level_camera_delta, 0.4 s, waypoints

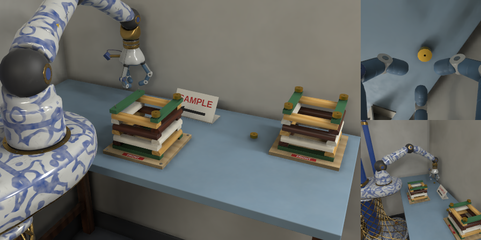R -177 607 1461, 0 100 -1, 51 1 86, 37, tips 0 -26 132, 23 13 132, -23 13 133. Base. Camera 1463, 0 46 89, 100 0 0

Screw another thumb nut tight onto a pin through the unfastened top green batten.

R496554507501490500500t500500500i501500500m500501500 B500500500
